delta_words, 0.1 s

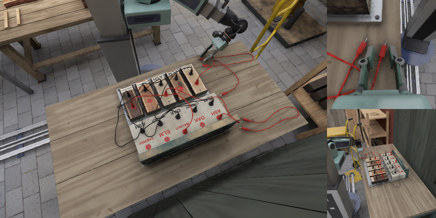R 231 765 672, -68 64 -34, -45 0 89, 30. Base. Camera 1606, -1 91 41, 100 1 0

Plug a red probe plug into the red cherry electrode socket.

R left 1 down 3 near 1 tipaway 0 B500500500
